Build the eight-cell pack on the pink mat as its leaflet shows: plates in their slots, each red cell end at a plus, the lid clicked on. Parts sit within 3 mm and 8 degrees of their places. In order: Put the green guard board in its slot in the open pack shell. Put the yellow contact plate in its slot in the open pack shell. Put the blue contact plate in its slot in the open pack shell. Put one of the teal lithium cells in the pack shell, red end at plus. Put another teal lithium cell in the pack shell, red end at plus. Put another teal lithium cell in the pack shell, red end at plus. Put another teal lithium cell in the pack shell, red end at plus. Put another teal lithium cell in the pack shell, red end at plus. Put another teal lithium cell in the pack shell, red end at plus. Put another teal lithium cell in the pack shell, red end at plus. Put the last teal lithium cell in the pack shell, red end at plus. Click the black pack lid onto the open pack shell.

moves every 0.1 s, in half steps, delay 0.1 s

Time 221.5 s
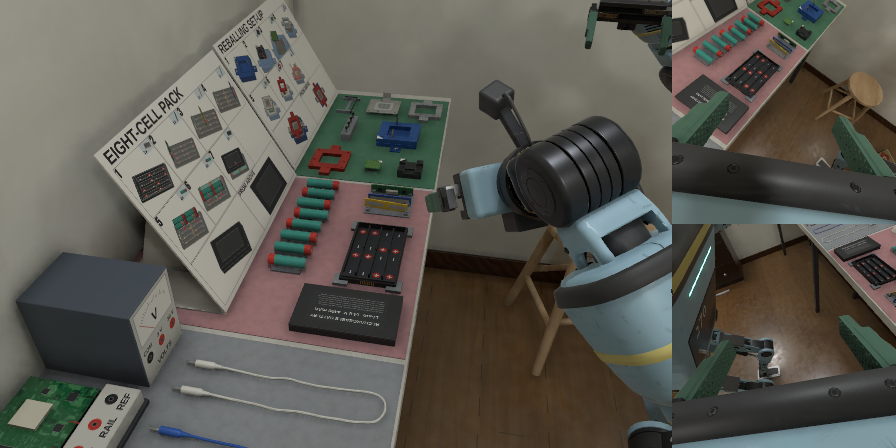C535 R628589508468546418407502537110e695622563 L541592395488559580597491521110e588609308

hold
B502502503
B507508511
B513516521
B519523530
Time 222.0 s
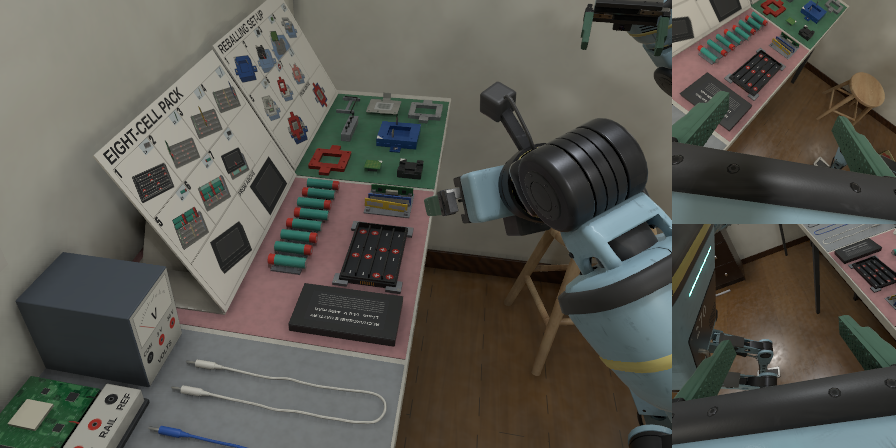C535 R622589505470546416406502534110e686622562 L538591389486560579597492524110e588609303

B523528537
B526532541
B526533542
B524530539
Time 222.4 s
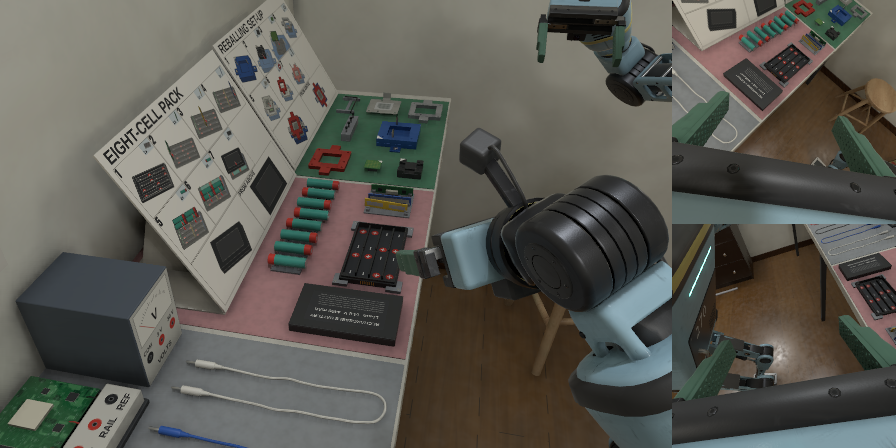C535 R596589489481546414403502523110e654622554 L527592364476559577593491536110e587609285

B521526535
B517521527
B511513518
B505506508
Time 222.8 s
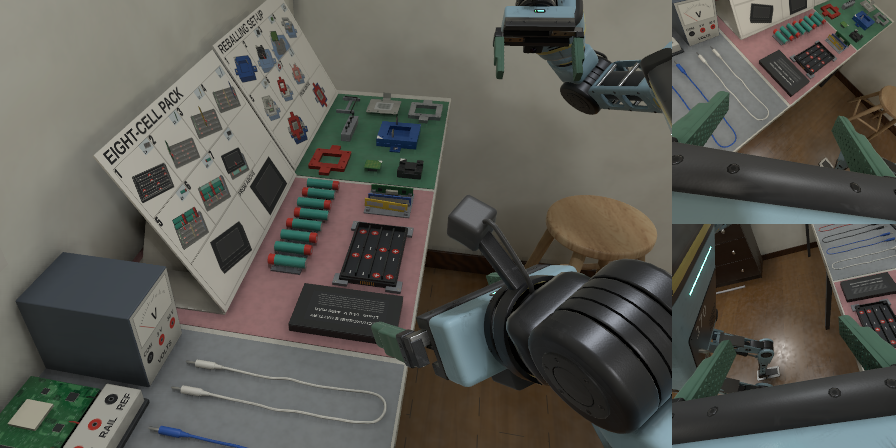C535 R579589475488547412401502514110e631622545 L521592345470559575590491543110e588609272

hold
hold
hold
hold
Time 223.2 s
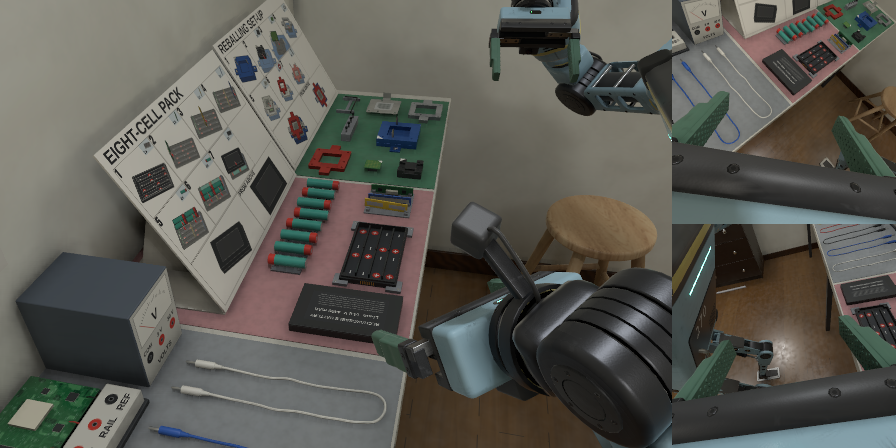C535 R579589475488546412401502514110e631622545 L522592345470559574590491544110e588609272

hold
hold
hold
R492508503502508498460
R480516506504518496460
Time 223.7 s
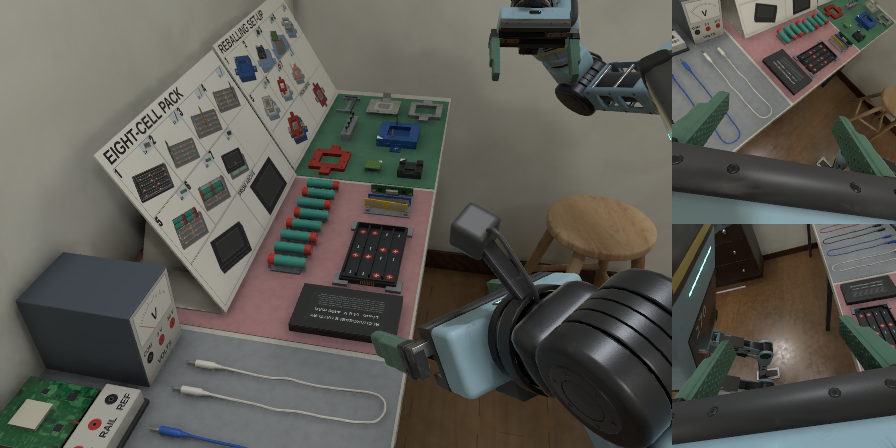C535 R579589475488546412401502515110e631622545 L522592345470559574590491544110e588609272

R473524510503526494460
R469530513505532494460
R465534513507536493472
R463534513507536491500
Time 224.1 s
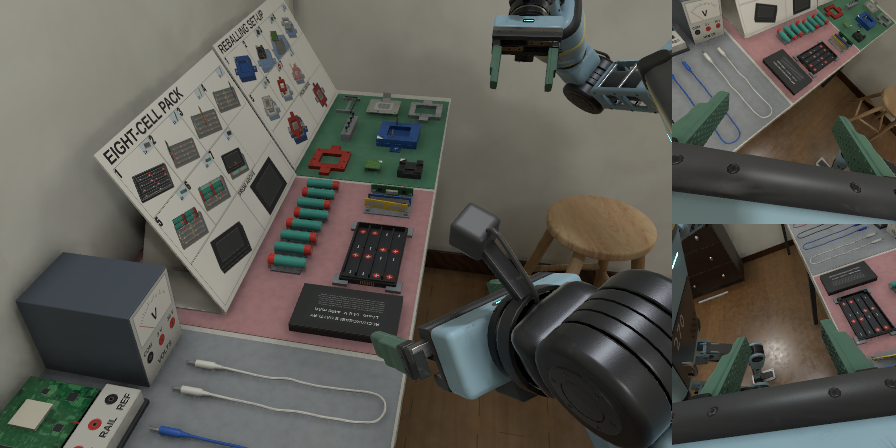C535 R572595477472551418407506536060e638621547 L522592345470559574590491544110e588609272

R463534513505534492500
R465532513505534494500
R465532513507536493500
R463534513507536491500
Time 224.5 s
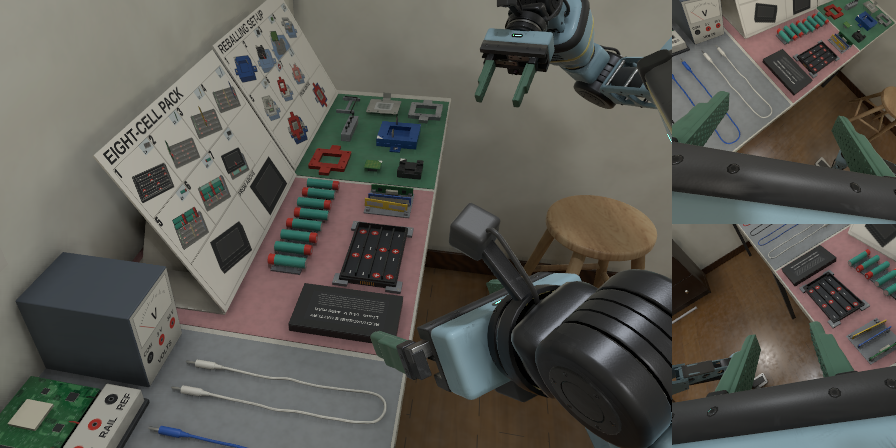C535 R563603480453557433422509562054e642618548 L522592345470559574590491544110e588609272

R463532513505536492500
R463532515507536493500
R465534515507536493500
R465532513505536492500
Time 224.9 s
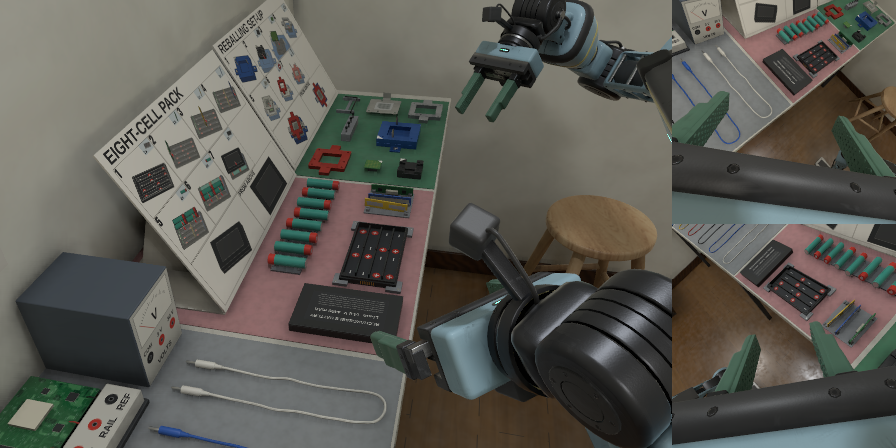C535 R556610483442563448440510579054e641616549 L522592345470559574590491544110e588609272

R465532513505534492500
R463532513507534491500
R465532513507536491500
R465532515507536493500
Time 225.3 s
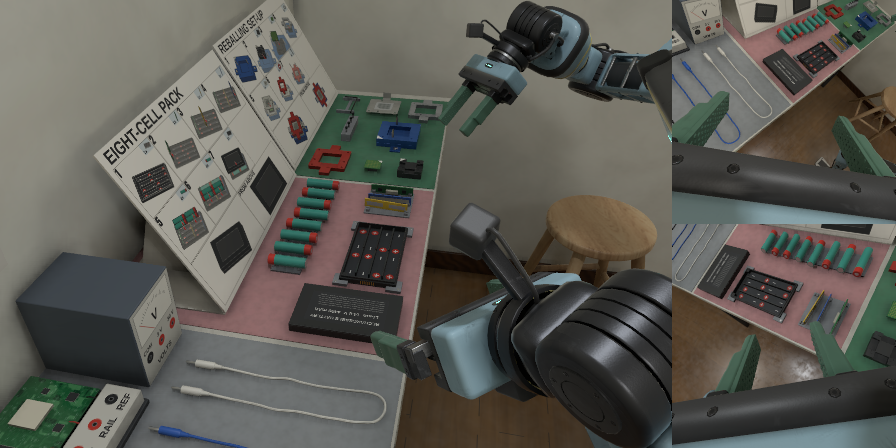C535 R547618486435570470467509594054e633619547 L522592345470560574590491544110e588609272

R465534515507536493500
R465534513505536492500
R465534513505536492500
R465532515507534491500
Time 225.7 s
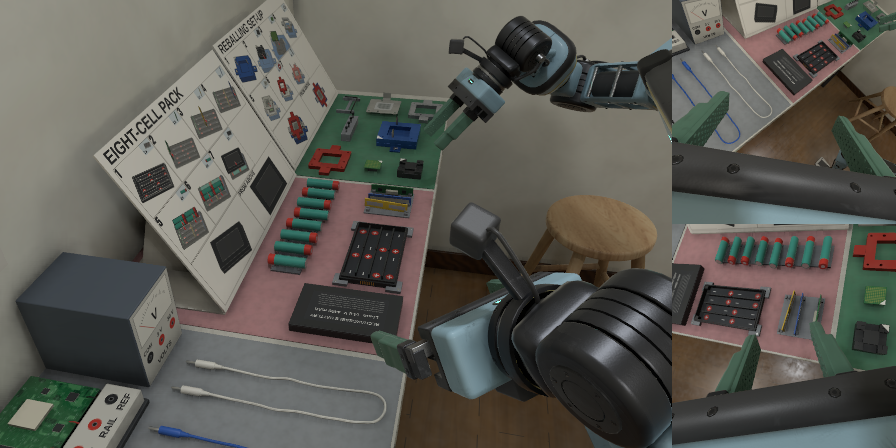C535 R540625489434574488490507599054e622624542 L522592345470560574590491544110e588609272

R465532515507534491500
R467532513507534493500
R475526510505528494500
R485518507504518496500
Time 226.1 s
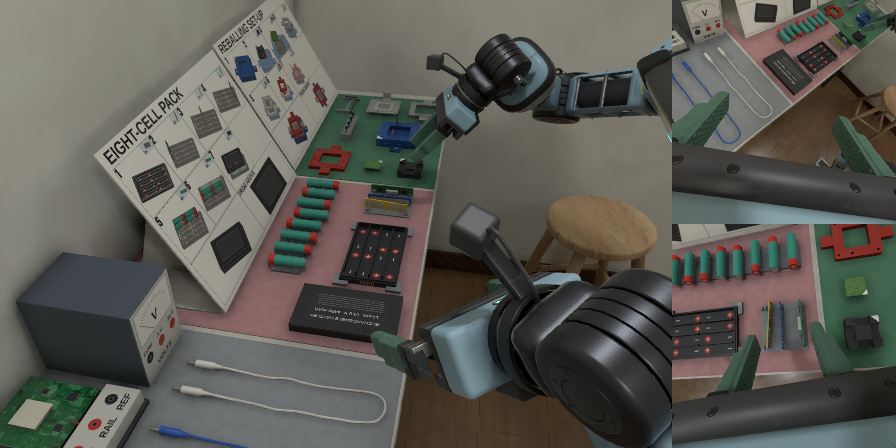C535 R533632492438578509516501599054e612627536 L522592344470560574590491544110e588609272

R492508503502510498500
hold
R500500500
hold
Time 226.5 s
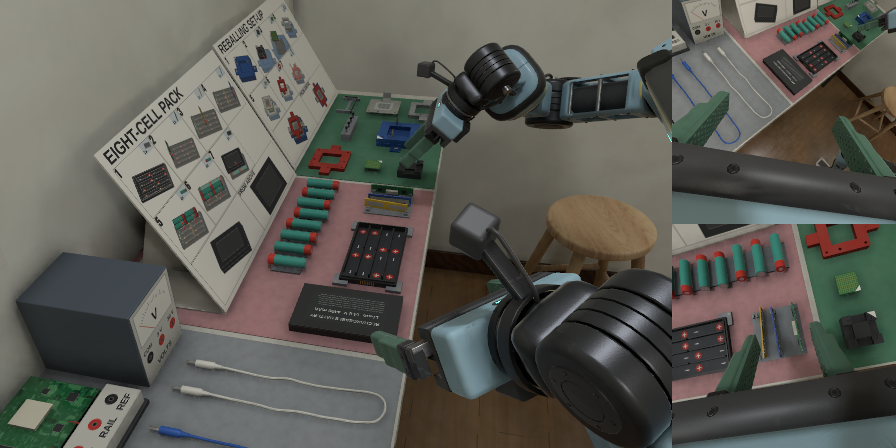C535 R531633493440579514522500597054e610628534 L522592344470559574590491544110e588609272

R498502500500498500475
R492514505
R487530511
R479544518
R476554520
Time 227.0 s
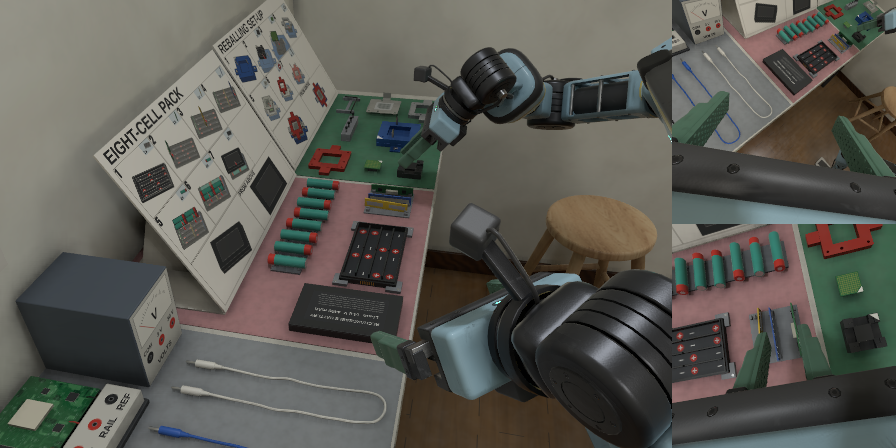C535 R529638494440579513522500598029e612629534 L522592344470559574590491544110e588609272

R477550518
R483540513
R491534509
R496532502
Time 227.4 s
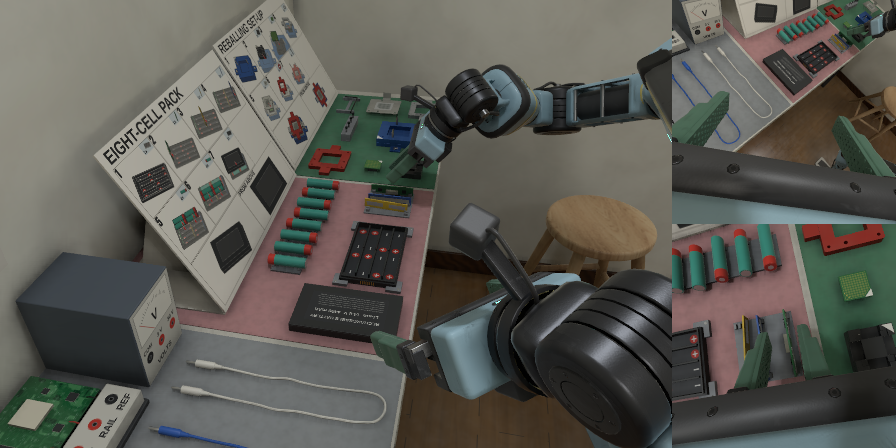C535 R524648498440579513522500598029e615632534 L522592344470559574590491544110e588609272

R500524500
R500516500
hold
hold
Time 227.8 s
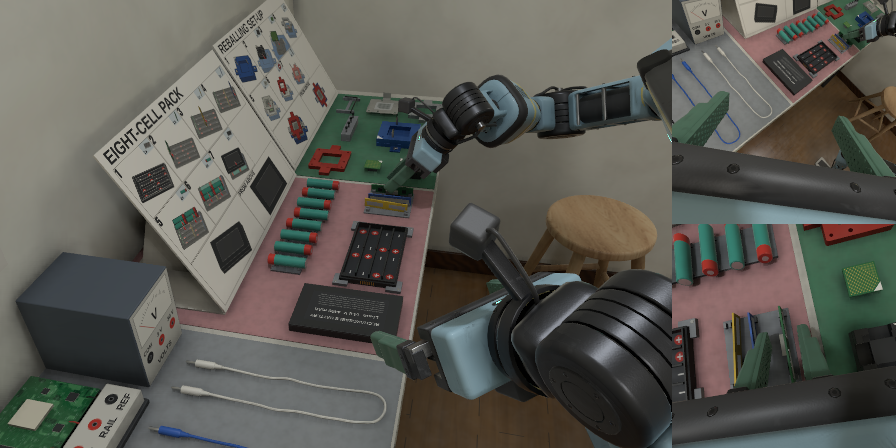C535 R524653498440579513522500598029e616634534 L522592344470559574590491544110e588609272

R500500500
hold
R500500500500500500471
hold
hold
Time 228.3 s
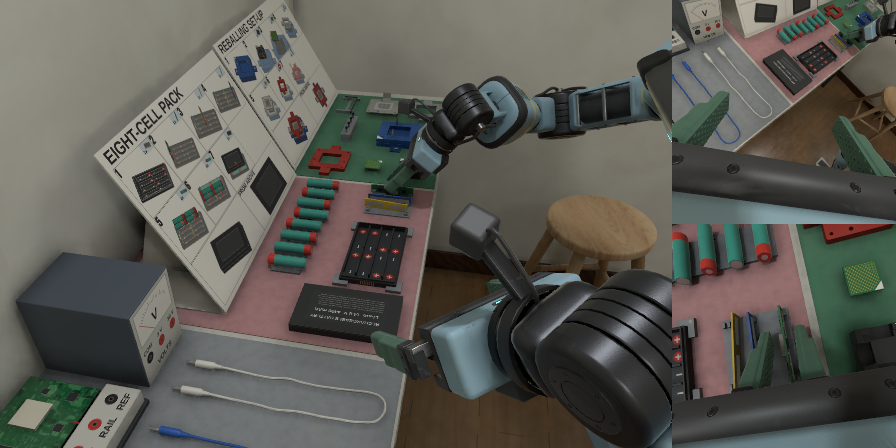C535 R524653498440579513522500598003e616634534 L522592344470559574590491544110e588609272

hold
R500496500
R500476498
R499458492
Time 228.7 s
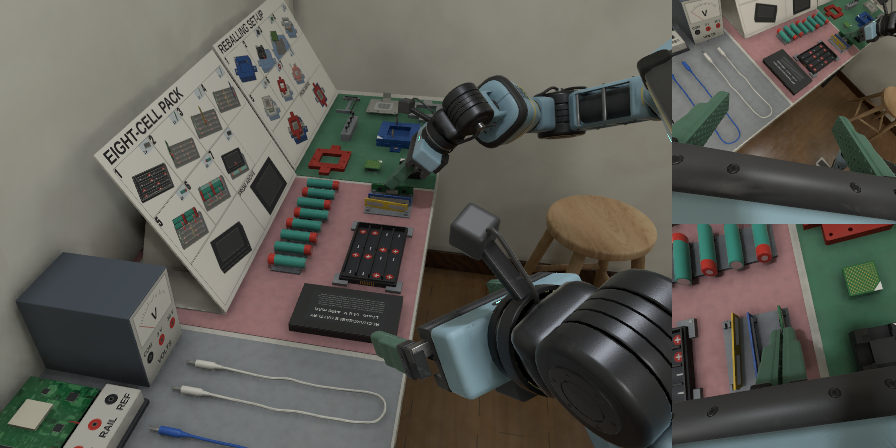C535 R524649498440579513522500598001e615633534 L522592345470559574590491544110e588609272

R493458460
R484470425
R478486407e432506449
R476496406e432488457
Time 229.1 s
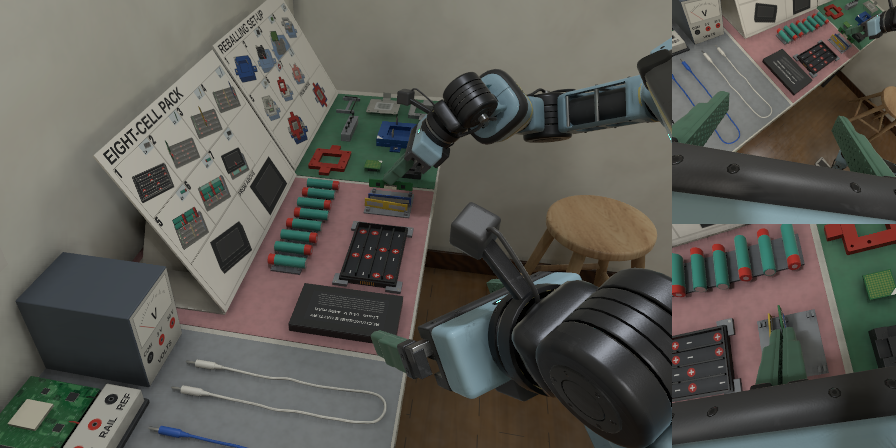C535 R521644484440579513522500598001e604633527 L522592344470560574590491544110e588609272

R478500403e431468466
R478500403498500500500e433456467
R478498403e433450461
R478500403e434452453
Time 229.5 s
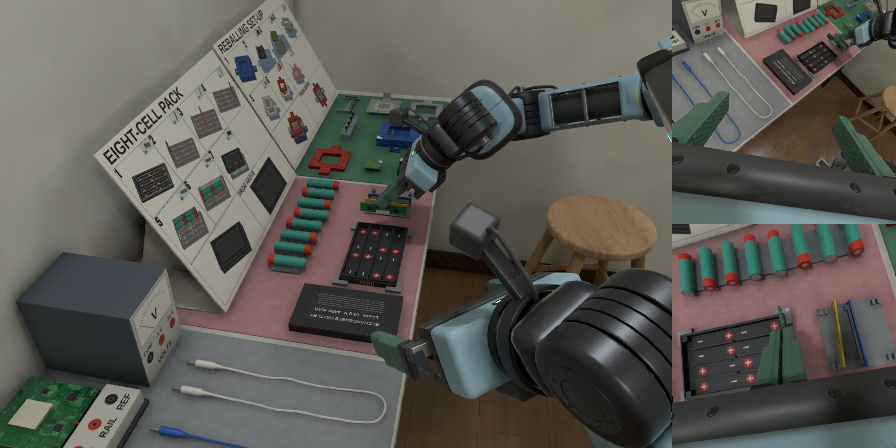C535 R516644460440579513522501598001e588624518 L522592345470560574590491544110e588609272

R480502403e437456445
R480500403500498502500e443460436
R478500405e448460432
R481506411e458474429
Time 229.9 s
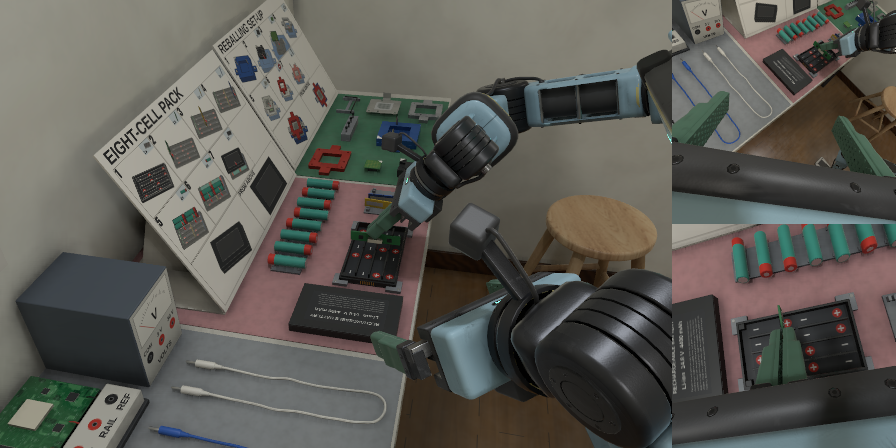C535 R512644442440579513521500598001e575615504 L522592344470560574590491544110e588609272

R487518439
R494530472
R498522494
hold
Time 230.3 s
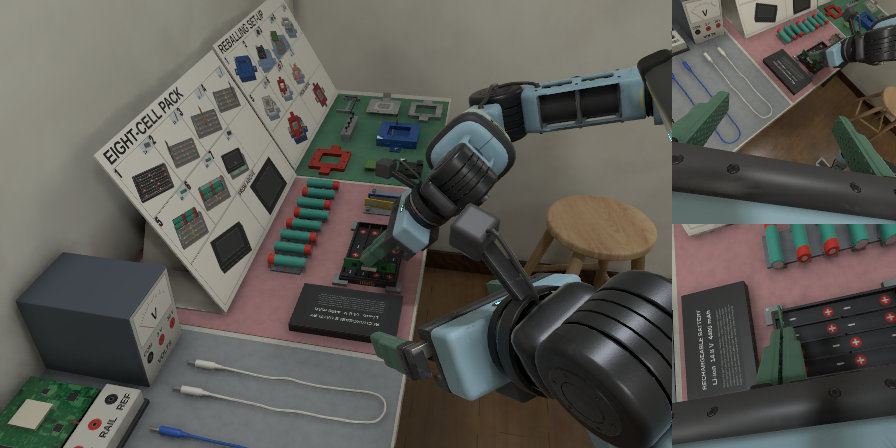C535 R510649433440579513521501598001e573616497 L522592345470560574590491544110e588609272

hold
R500502498
R500506500498502498500
R500512500
R500514500
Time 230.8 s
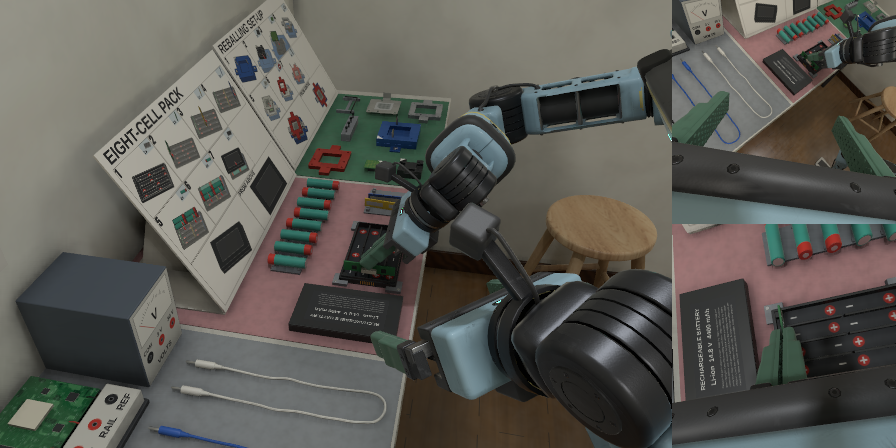C535 R510650433441580512522501598001e573617497 L522592344470559574590491544110e588609272

R500514500
R500514500
hold
hold
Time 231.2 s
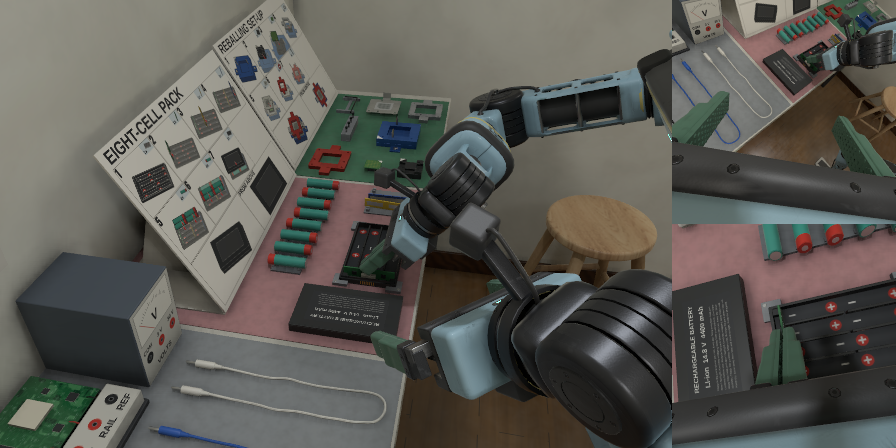C535 R510653433441580512522501598001e573618497 L522592344470559574590491544110e588609272

hold
R500500500500500500514
R500500500500500500511
hold
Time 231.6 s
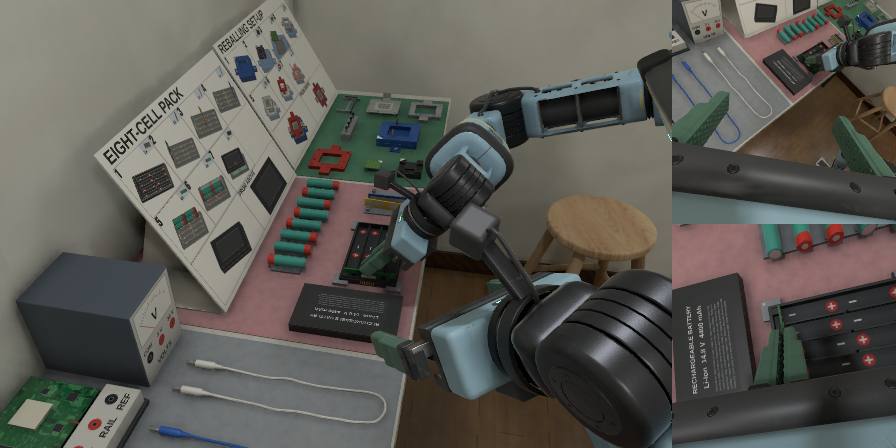C535 R510653433441580512522501598012e573618497 L522592344470559574590491544110e588609272

hold
R500486502
R502464506
R506458530500502500500
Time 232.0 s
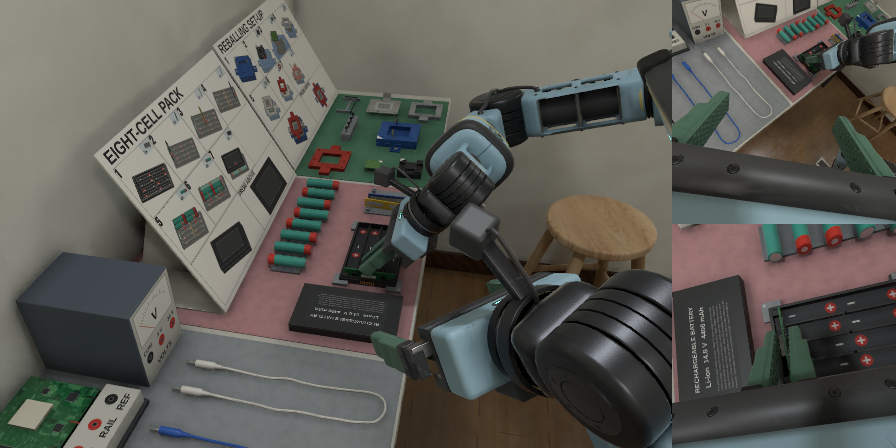C535 R510649434441580512522501598012e573616497 L522592344470559574590491544110e588609272

R514470567500504500500
R520486595500506500500
R523496607500506500500
R521498605500504500500e551490584
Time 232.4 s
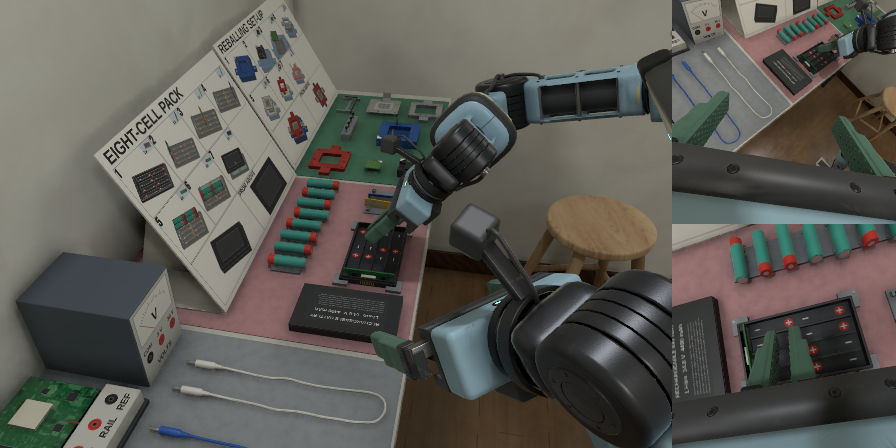C535 R514645452441579514526502597012e580615512 L522592345470559574590491544110e588609272

R520498603502504500500
R523500605502506500500
R523502605500506498500
R519508589
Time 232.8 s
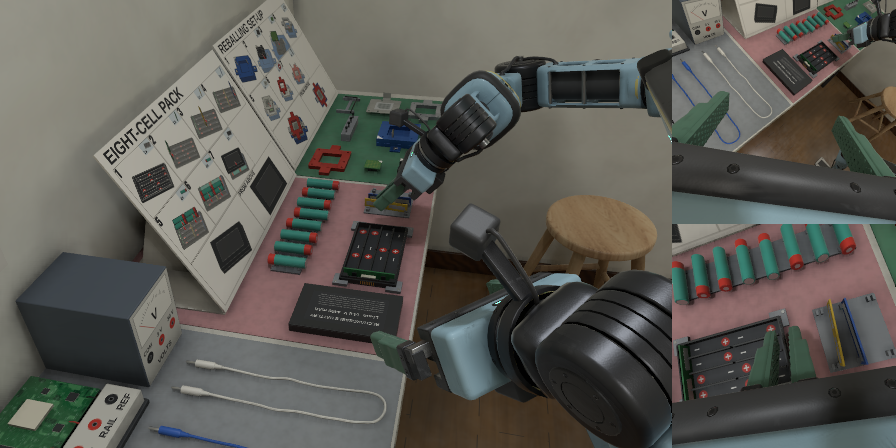C535 R519645475442579517529501596012e593613529 L522592344470559575590491544110e588609272

R513518563500502500500
R507516536
R503508512500502500500
hold
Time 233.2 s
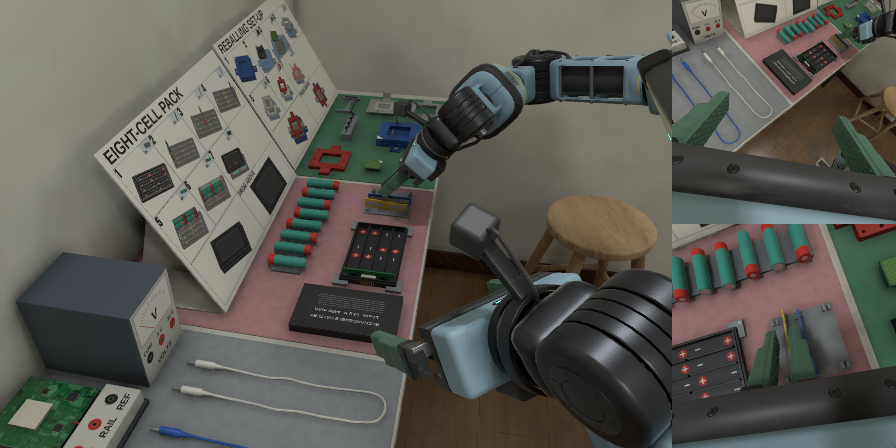C535 R520648484442579518530501595012e600613535 L522592344470559574590491544110e588609272

R500500500
hold
R500504500
R498510498
R498516496
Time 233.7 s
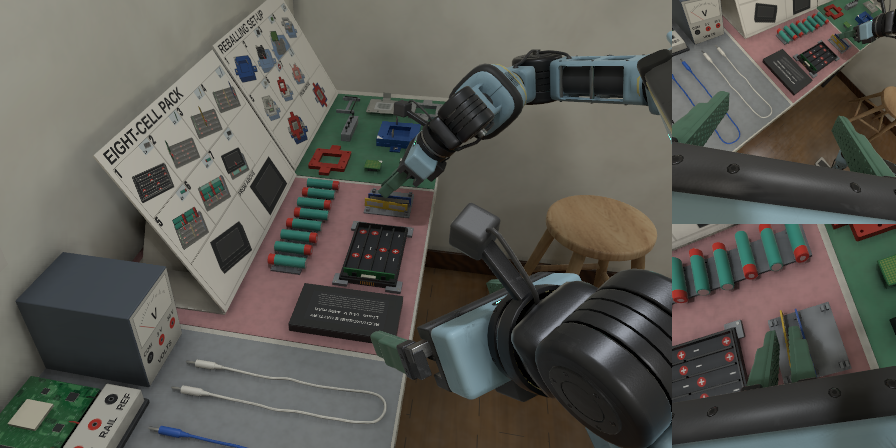C535 R520648484442579518531501595012e600614534 L522592344470559574590491544110e588609272

R498518498
R500518500
R500516502
R500510502
